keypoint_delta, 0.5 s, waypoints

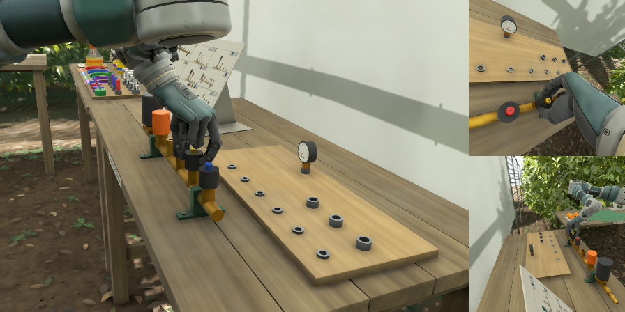R -65 265 724, -1 100 0, 96 1 -29, 26, tips 15 25 124, 24 66 126, 6 67 125, -10 40 59, -21 40 53. Base. Camera 369, 1 34 94, 100 -4 0

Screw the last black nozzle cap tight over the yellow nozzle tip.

R500498500542501516463500481t502521494i498487496m500491497r499502497l500501498 B500500500
